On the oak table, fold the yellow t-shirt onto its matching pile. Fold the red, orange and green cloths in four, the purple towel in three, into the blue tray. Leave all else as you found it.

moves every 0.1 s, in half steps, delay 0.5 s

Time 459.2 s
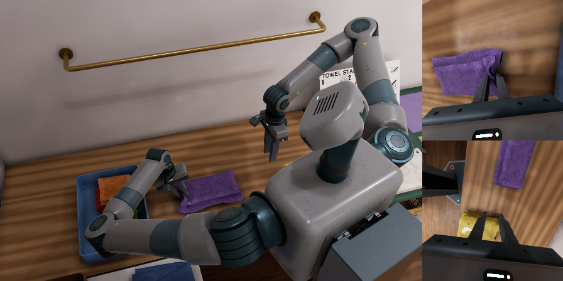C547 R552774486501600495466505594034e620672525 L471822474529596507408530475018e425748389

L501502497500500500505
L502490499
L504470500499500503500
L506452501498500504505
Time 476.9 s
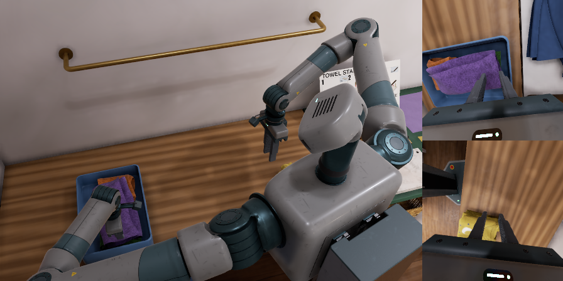C547 R551774486502600495466505594034e620673525 L418801425495598518525518405038e409713331

L546444542498524504500
L549446547498526504500
L550448549499526506500
L546452547499526506500
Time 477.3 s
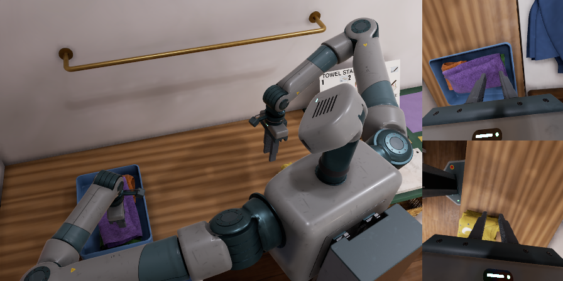C547 R551774486502600495466505594034e620673525 L422789430496598517519518403038e408712335

L535466532
L521480518501512502500
hold
L506494501500502500500
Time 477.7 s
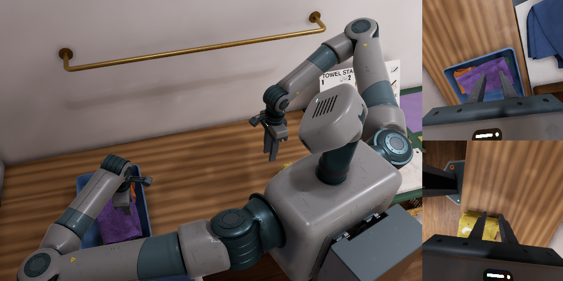C547 R551774486502600495466505594034e620673525 L428780436496599517507517402038e406710343

hold
hold
L502498499
hold
